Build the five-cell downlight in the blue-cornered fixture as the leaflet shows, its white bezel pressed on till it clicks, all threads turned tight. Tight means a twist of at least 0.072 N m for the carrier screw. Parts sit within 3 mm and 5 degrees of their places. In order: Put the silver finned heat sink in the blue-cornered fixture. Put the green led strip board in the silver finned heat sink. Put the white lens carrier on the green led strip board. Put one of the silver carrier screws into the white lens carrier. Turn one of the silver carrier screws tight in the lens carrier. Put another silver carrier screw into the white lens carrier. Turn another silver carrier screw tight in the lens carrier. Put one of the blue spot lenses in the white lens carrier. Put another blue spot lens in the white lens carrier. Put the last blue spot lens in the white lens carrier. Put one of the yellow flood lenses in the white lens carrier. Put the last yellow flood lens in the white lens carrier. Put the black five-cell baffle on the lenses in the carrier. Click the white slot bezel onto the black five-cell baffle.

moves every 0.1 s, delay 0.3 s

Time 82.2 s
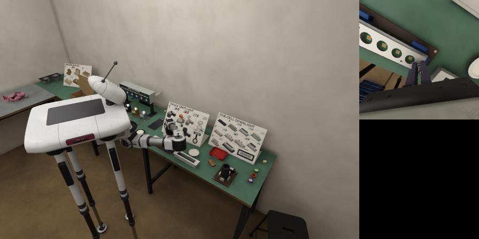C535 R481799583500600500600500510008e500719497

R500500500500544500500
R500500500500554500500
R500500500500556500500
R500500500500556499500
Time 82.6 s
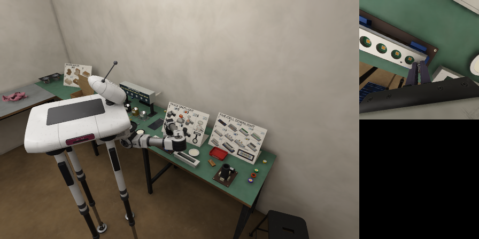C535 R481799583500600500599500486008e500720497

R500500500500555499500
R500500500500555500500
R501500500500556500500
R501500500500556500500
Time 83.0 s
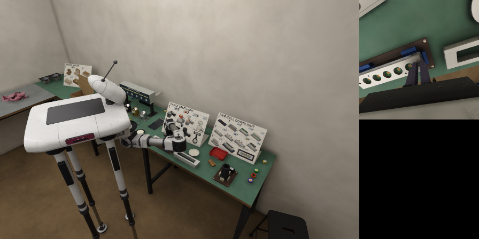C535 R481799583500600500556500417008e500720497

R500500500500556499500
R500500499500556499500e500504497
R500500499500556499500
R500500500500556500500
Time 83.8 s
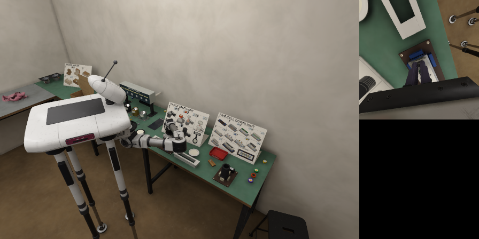C535 R481799583500600500412500452008e500721497

R500500500501556500500
R500500500501556500500e499505499
R499500500500556500500
R499500500500555500500
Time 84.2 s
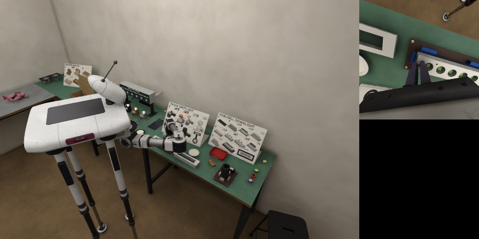C535 R481799583500600500405500533008e500722496

R500500500500555499500
R500500500500556500500e500504501
R500500500500556500500
R500500500500556500500
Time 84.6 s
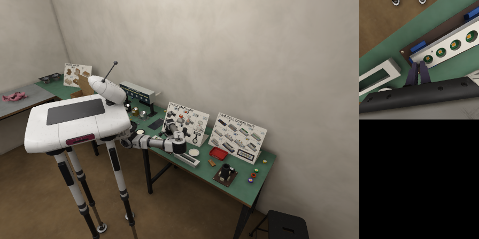C535 R481799583500600500460500592008e500723496

R499500500500556500500
R499500501500556500500e500505501
R500500501500552500510
R500500501500532500508
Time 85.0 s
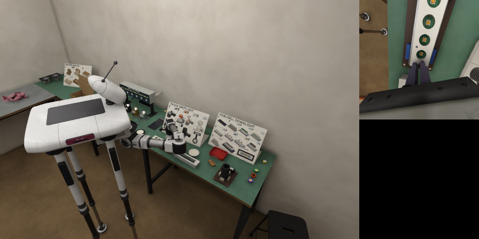C535 R481799583500600500542500591008e500724496

R500500500500512500500
R500499500500502500500
hold
R500500500
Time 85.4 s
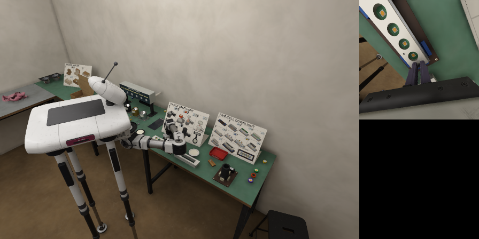C535 R481799583500600500586500551018e500725496

hold
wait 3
R500500500500477500500
R500500500500454500500
R500500500500445500500
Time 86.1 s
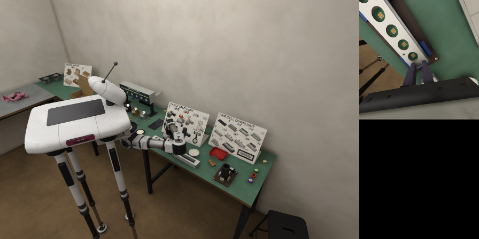C535 R481799583500600500586500551016e500725496

R500500500500444500500
R500500500500444500500
R500500500500444500500
R500500500500444500500e500502499
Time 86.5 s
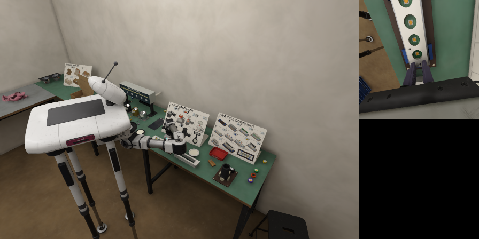C535 R481799583500600500538500592016e500724496

R500500500499444500500
R500500500499445500500
R500500500500445501500
R500500500500444501500
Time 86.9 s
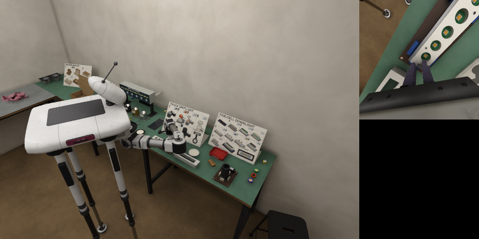C535 R481799583500600500457500590016e500723496

R501500500500444500500
R500500500500444500500e500501499
R500500500500444501500
R500500500500445501500
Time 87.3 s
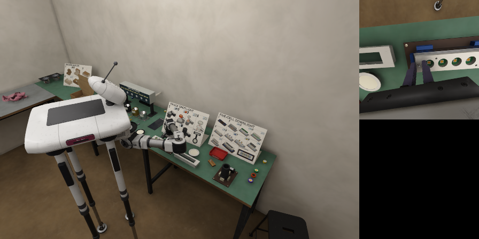C535 R481799583500600500404500529016e500722497

R500500500500445500500
R500500500500444500500
R500500500500444500500
R500500500500444500500e500502499
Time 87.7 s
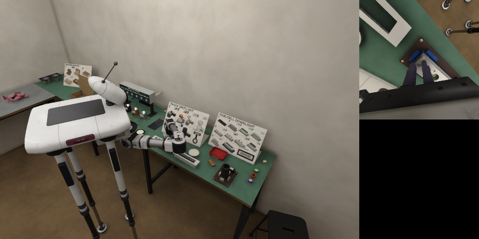C535 R481799583500600500414500449016e500722496

R500500500500444500500
R500500500500445501500
R500500500499445501500
R500500500500444500500
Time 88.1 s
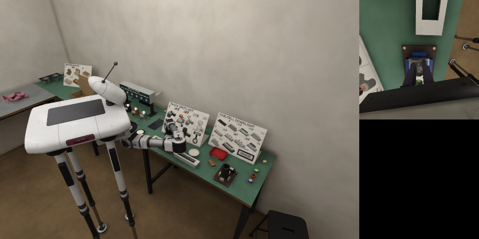C535 R481799583500600500481500402016e500722496

R500500500500444500500
R500500500500445500500
R500500500500445500500e500502500
R500500500500444500500
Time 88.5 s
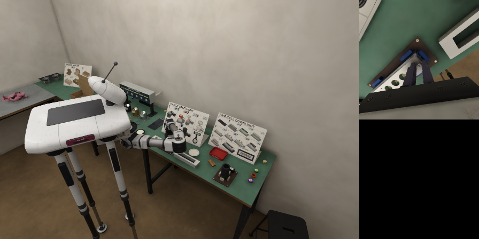C535 R481799583500600500560500420016e500721496

R500500500500448500484
R500500500499467500500
hold
R500500500500498500500
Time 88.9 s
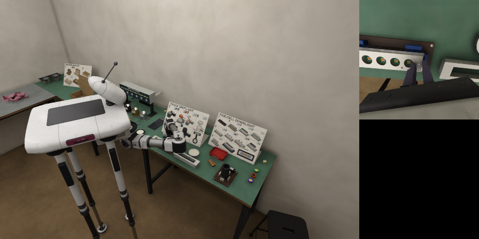C535 R481799583500600500599500489016e500721496

hold
hold
R500500500500504500500
R500500500500522500500
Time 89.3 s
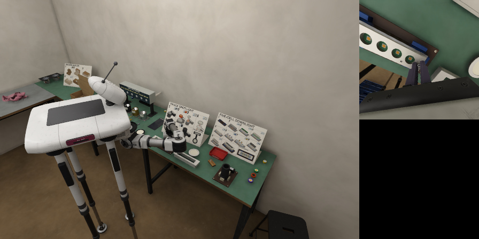C535 R481799583500600500600500509008e500721497

R500500500500541500500
R500500500500550500500
R500500500500551500500e500503499
R500500500500551499500
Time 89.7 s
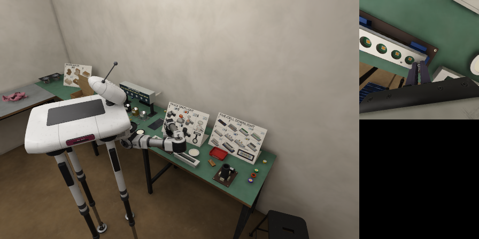C535 R481799583500600500599500487008e500721497

R500500500500552499500
R500500500500552500500
R500500500500552500500
R500500500500552500500
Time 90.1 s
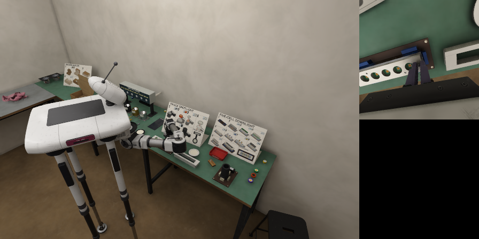C535 R481799583500600500562500422008e500722497

R500500500500552499500e501503497
R500500499500551499500
R501500500500551500500
R501500500500552500500
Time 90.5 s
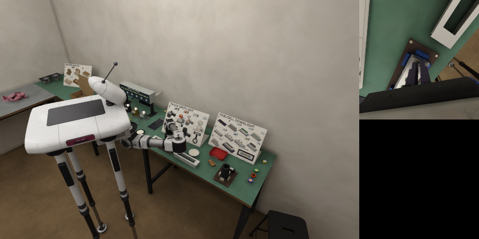C535 R481799583500600500489500401008e500722497

R500500500500552499500
R500500499500552499500
R500500499500552499500
R500500500500552500500
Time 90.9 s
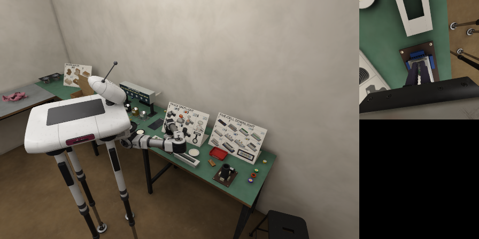C535 R481799583499600500423499436008e500723497

R500500500500551500500
R500500500500551499500
R500500500500552499500
R500500500500552500500
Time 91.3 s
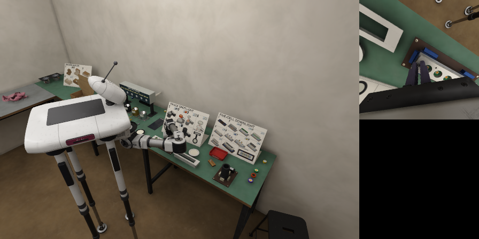C535 R481799583500600500400500509008e500723496

R500500500500552500500e500504499
R500500500500551500500
R500500500500551499500
R500499500500552499500
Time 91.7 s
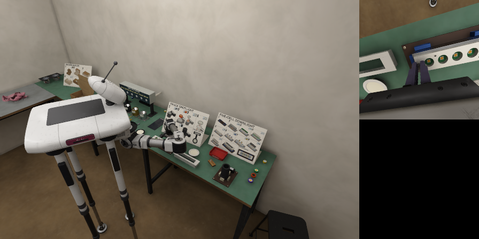C535 R481799583500600500435500576008e500723496

R500499500500549500500
R500499500500530500500
R500499500500511500500
hold
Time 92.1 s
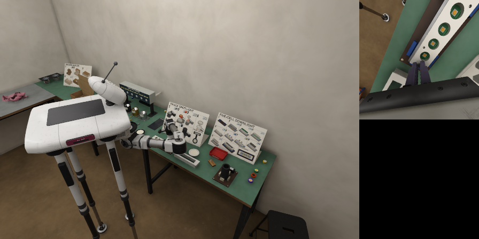C535 R481799583500600500505500600008e500723496

hold
hold
hold
hold
